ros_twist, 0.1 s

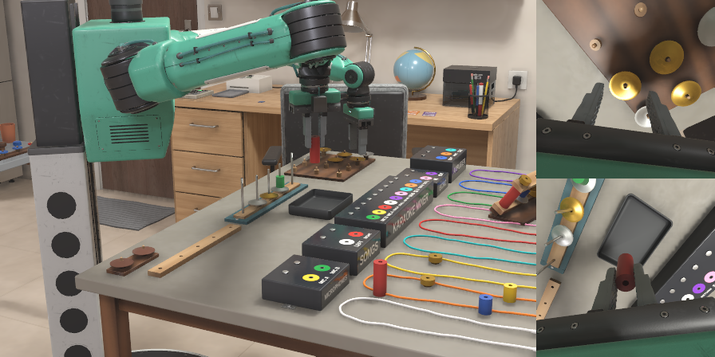R 459 -79 167, 0 0 -100, 99 12 0, 22. L 647 281 59, 0 0 -100, -19 98 0, 56. Base. Camera 156 -1776 569, 11 96 -27, 99 -12 -2

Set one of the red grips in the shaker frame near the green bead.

right_twist: {linear: {x: -0.037, y: 0.229, z: 0.024}, angular: {x: 0.01, y: -0.04, z: -0.11}}
right_gripper: {position: 0.013}
left_twist: {linear: {x: 0.000, y: 0.000, z: 0.000}, angular: {x: 0.00, y: 0.00, z: 0.00}}
left_gripper: {position: 0.056}
cmd_vel: {linear: {x: 0.000, y: 0.000}, angular: {z: 0.00}}
